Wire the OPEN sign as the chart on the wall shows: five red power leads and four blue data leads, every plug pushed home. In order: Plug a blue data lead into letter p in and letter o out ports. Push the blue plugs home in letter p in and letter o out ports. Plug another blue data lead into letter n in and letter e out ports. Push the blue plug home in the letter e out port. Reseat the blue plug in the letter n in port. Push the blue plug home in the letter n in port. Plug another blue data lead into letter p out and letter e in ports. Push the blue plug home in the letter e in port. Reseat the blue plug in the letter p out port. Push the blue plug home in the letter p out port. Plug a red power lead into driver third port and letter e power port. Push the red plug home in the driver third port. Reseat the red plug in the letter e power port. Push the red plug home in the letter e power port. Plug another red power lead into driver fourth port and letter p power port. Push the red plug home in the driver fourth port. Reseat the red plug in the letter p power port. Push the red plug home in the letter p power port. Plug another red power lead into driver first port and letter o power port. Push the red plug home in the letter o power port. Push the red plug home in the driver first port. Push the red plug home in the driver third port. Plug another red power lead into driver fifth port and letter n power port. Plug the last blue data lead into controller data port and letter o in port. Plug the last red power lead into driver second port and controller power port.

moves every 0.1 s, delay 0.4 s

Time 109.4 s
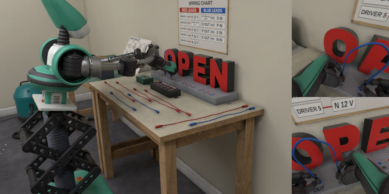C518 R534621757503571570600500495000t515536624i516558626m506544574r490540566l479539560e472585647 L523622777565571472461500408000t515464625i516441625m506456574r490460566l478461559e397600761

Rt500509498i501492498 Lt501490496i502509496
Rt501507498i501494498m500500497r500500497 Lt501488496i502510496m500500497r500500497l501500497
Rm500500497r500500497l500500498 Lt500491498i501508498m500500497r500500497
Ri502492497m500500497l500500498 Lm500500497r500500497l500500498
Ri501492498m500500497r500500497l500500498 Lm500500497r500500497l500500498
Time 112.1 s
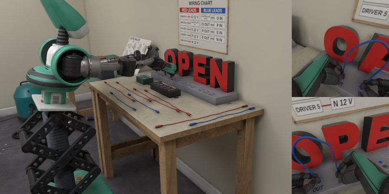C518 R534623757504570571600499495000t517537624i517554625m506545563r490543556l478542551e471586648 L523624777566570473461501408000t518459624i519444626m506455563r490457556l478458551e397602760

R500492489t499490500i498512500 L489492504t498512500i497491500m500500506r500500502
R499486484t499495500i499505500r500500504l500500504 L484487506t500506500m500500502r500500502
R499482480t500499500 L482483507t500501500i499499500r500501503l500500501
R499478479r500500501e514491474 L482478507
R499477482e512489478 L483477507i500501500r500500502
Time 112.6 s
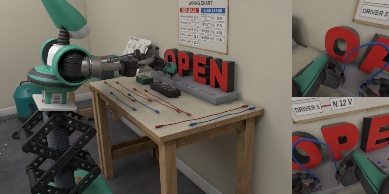C518 R534622755504571571600500495008t515531624i516563625m507544571r490540563l479539557e473585645 L522623777565571472461500408007t515469624i516437626m506456573r490459563l479461558e396601761

R500484489e507492486 L489483505
R500494495 L495493502
R500497499
L500500500
hold
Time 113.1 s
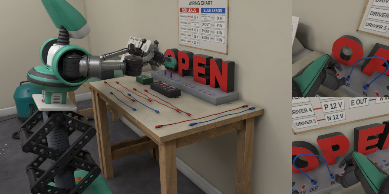C518 R534611745504571571600500495012t515528624i515566625m507544574r490540566l478539560e480582632 L512612781565570473461501408011t515472624i515435626m506456574r490460566l478461559e388598766

hold
R496501494496498499500 L494501498502501504500
R491503489492497497500 L488502496505502507500
R487503483488496495500 L482502493508503510500
R483502479485495494500 L478502492510503513500e491490506
R482500477484494495500 L476501491511504514500e492488506
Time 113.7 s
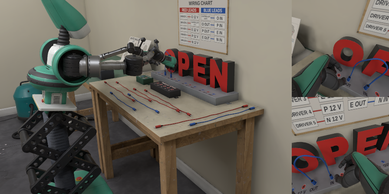C518 R534610745503571571600500495012t515528624i515566625m507544574r490540566l478539560e481581631 L512611781565570472461500408011t515472624i515435625m506456574r490460566l478461559e387598767

R482500478484494495500 L476500491510504514500
R482500478483494494500 L476500490510504514500
R482499478483494494500 L476499490511504514500
R482498478483494495500 L477498491511504514500
R481498478483494495500e502485493 L477499491510504515500
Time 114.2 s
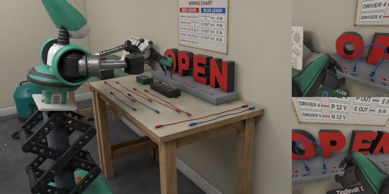C518 R525612734505586551599491506012t515528624i515566625m507544574r490540566l478539560e483576623 L500612778547587483455507411011t515472624i515435625m506456574r490460566l478461559e382593770

R481499478483494494500e501485494 L476499490510504515500
R482500478483494494500e500487495 L476500490510504514500
R482500478483494494500 L477500490510504514500
R481501477483494495500 L476502490510504515500
R481503478483494495500 L476502490511504514500
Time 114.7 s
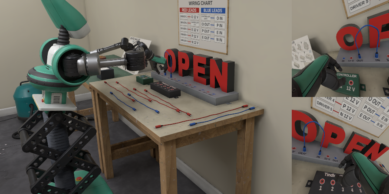C518 R517612722510596526597484519012t515528624i515566625m507544574r490540566l478539560e484571619 L488612774525597497448511416011t515472624i515435625m506456574r490460566l478461559e381590772

R481504478483494494500 L476503490511504514500
R480504477483494494500 L476505490510504514500
R480506477483494494500e499490501 L475506490510504515500e500495501
R480508477483494494500e498490504 L474508490510504515500
R479509477483494495500 L475509490510504514500
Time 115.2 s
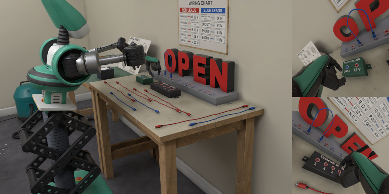C518 R507613709520598497592482535012t515528624i515566625m507544574r490540566l478539560e484565616 L473613769500599516439513422011t515472624i515435625m506456574r490460566l478461559e380587773

R480512476483495495500 L475513490510504514500
R480516477483495494500 L475516490511504514500e502501499
R481521478484494494500 L476522489511504514500e504489501
R482525479484494495500 L477526490510503514500e508478502
R486527484487496496500 L482525494508502511500e510482500
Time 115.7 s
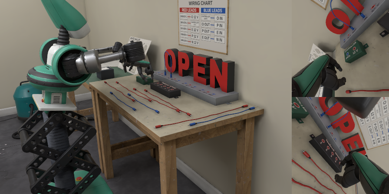C518 R496617695533590470585486550012t515528624i515566625m507544574r490540566l478539560e484561616 L459617765477590536430510430011t515472624i515435625m506456574r490460566l478461559e380586773

R491525491491497497500 L489523497505502508500e508493499
R496517496495498498500 L495517498502501505500e506500498
R498508499 L498509499501500502500e503502499
R499503499499500500500 L499503499e502501499
hold
